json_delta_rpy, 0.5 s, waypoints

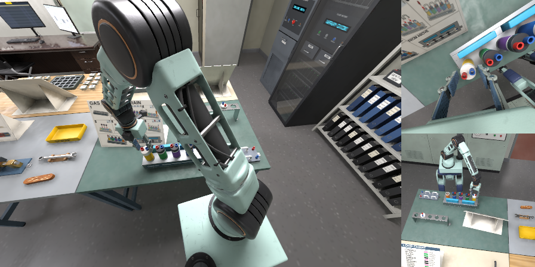R 419 289 177, 0 0 -100, -42 -91 0, 57. Base. Head -16 52. Camera -7 115 753, 59 -17 -79, -28 -96 0

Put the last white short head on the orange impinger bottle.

{"arm": {"position": {"x": 24.9, "y": -59.5, "z": 48.9}, "rotation": {"roll": 0.2, "pitch": 0.4, "yaw": 0.5}, "grip": 0.43}, "base": {"forward": 0.0, "left": 0.2, "turn_left": 0.0}, "head": {"pan": 0.0, "tilt": -0.1}}
